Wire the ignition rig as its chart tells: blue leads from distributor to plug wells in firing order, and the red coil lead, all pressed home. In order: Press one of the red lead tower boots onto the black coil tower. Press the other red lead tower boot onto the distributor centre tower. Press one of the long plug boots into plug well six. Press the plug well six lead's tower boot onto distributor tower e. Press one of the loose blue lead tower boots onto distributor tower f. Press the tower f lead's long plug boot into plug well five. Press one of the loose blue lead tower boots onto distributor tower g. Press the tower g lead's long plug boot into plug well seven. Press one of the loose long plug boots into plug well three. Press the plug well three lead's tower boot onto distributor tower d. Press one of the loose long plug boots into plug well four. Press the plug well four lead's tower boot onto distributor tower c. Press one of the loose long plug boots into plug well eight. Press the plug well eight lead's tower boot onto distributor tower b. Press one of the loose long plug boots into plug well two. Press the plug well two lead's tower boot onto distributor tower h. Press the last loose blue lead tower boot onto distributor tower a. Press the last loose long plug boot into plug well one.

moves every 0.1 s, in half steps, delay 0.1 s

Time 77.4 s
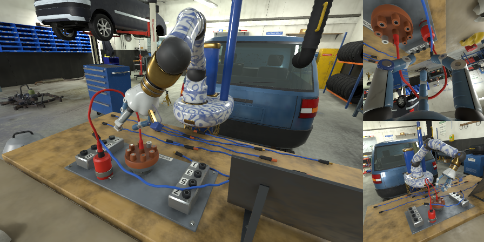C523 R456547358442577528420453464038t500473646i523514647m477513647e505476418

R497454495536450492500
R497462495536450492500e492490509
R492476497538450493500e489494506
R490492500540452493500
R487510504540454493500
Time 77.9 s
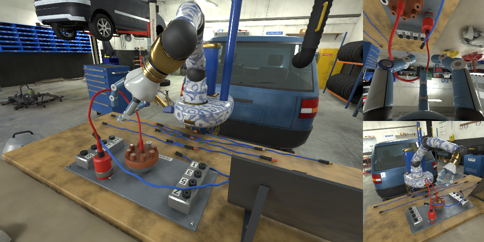C523 R454539357435572525445479419038t500473646i523514647m477513647e504473420

R485524505540452493500
R483536505540452493500
R481542507541454495500
R480544509541456495500
R482544509542456493500
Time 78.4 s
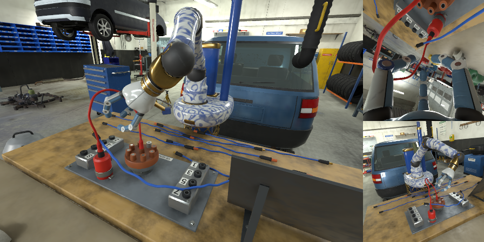C523 R449548359429567522485516402038t500473646i523514647m477513647e502474420

R482546509544456494500
R482546509545456496500
R482544507543458498500
R482540507541462497500
R484536507535468496500
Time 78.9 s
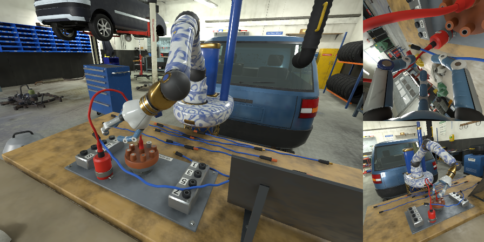C523 R444560361424562519523553418038t500473646i523514647m477513647e499478418

R489528506529474497500
R493518505520482500500
R496512501512488500500
R498506500
hold
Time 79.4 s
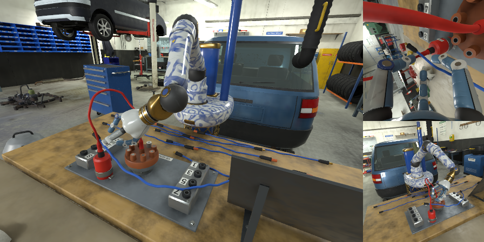C523 R442565362422560518535565433038t500473646i523514647m477513647e498480417

hold
R496502499
R490506498
R484510497
R482512497
R480512498
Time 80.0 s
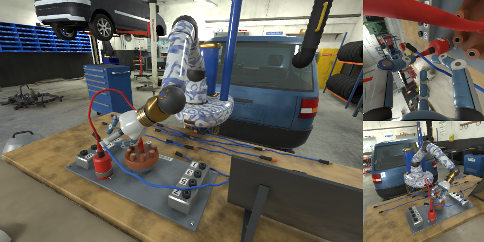C523 R440567361422560518535565433038t500473646i523514647m477513647e497481416

R480514500
R479514502
R481514503
R485512503
R489508502
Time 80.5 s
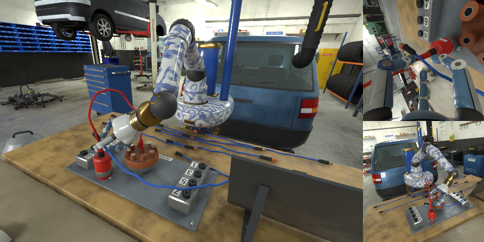C523 R435570362422560518535565433038t500473646i523514647m477513647e495484415

R494504501
hold
hold
hold
Rt500504500i496497500m505498500
R498500500
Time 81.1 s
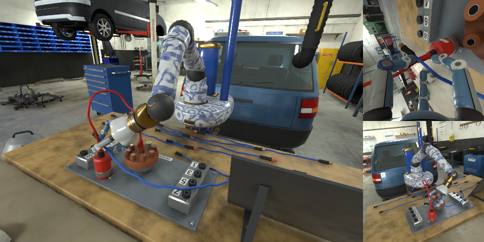C523 R434571362422560518535565433036t500474646i523513647m478513647e494484415

Rt500504500i495498500m505497500
Rt500504500i495498500m504497500
R500502500t500504500i495498500m504497500
Rt500505500i495497500m505497500
Rt500501500i495497500m505497500
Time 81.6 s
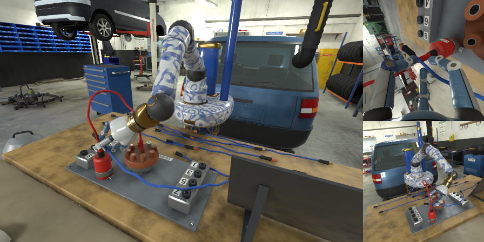C523 R434571362422560518535565433023t500477647i515509647m485509647e495484415

Ri495497500m505497500
Rt500500499i495497500m505497500
Ri495497499m505497499
Ri495497499m505497499
Ri495497500m505497500
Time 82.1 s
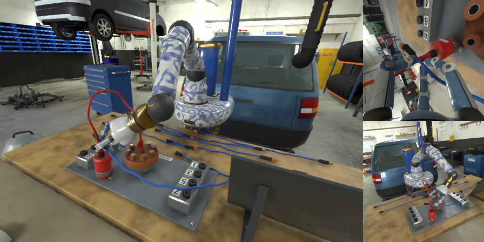C523 R434571362422560518535565433014t500476647i509505647m491505647e495484415

hold
Ri494497499m506497499
Ri493496499m507497499
Ri493496499m507497499
Rt500505498i493496496m507497496
